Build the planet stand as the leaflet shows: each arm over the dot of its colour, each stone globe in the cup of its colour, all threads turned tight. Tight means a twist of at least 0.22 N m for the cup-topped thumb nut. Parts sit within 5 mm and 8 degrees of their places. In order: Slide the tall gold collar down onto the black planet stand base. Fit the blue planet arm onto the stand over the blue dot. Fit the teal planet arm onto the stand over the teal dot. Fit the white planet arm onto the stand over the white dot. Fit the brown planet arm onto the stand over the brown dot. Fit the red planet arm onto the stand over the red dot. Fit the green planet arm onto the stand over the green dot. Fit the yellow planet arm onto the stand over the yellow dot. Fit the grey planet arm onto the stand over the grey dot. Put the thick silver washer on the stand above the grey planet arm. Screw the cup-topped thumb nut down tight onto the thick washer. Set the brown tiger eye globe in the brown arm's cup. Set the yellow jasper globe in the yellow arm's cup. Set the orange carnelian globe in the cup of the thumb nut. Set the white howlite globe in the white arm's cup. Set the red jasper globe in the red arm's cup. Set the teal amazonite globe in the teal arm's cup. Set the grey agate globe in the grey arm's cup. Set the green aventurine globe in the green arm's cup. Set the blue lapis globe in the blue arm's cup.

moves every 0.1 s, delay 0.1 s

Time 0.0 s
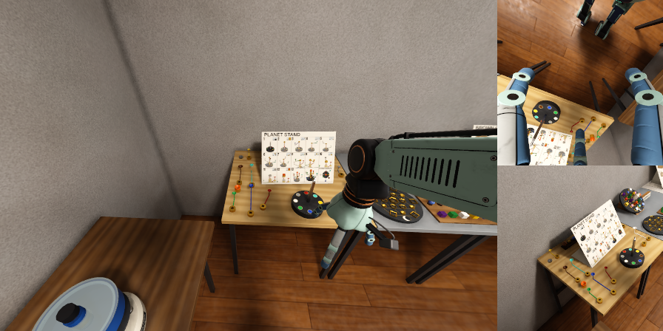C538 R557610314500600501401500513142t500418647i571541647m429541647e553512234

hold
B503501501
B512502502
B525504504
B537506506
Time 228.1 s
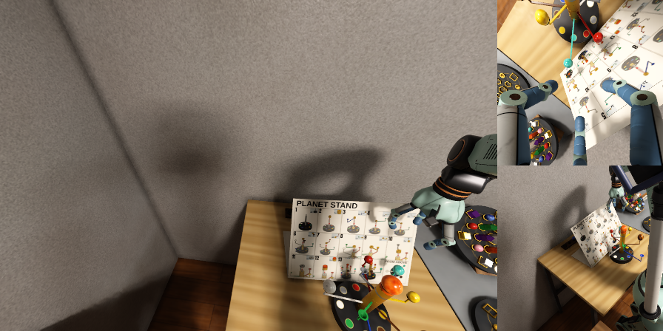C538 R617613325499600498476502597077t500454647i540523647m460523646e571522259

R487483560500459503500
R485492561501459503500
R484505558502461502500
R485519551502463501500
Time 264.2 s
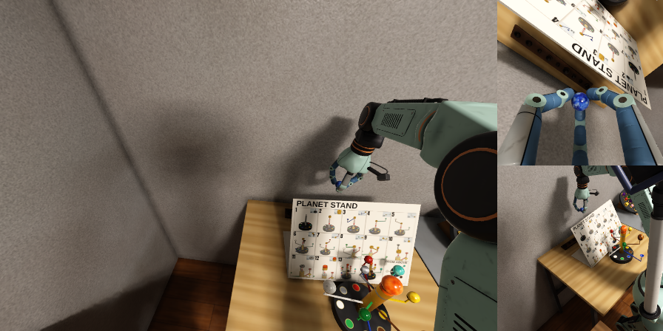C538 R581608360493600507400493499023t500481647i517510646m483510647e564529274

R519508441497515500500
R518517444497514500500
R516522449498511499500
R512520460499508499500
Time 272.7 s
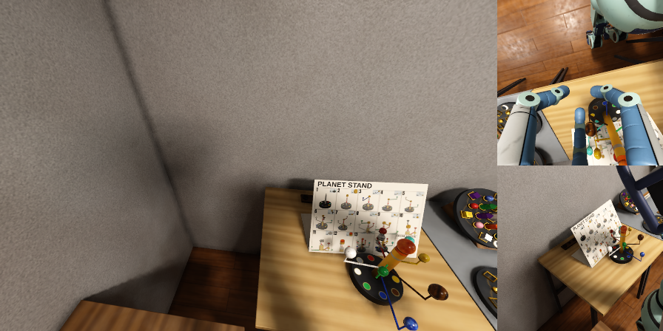C538 R622626253500600500438500578038t500473647i523513646m477513647e555512233

hold
hold
hold
hold
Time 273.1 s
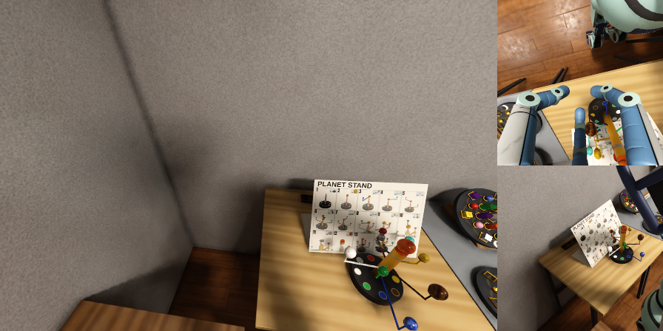C538 R622626253500600500438500578038t500473647i523513646m477513647e555512233

done
